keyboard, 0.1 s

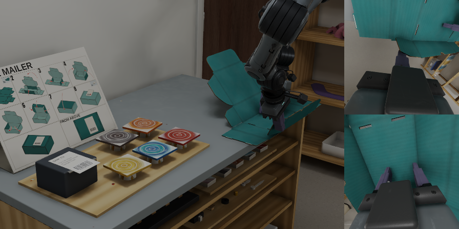R 361 690 1809, -16 97 -20, -79 0 61, 59. L 351 658 1595, 26 91 34, 56 -43 71, 0. Base. Camera 1548, 0 36 93, 100 -1 0

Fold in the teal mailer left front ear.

L> a3 r5 w14
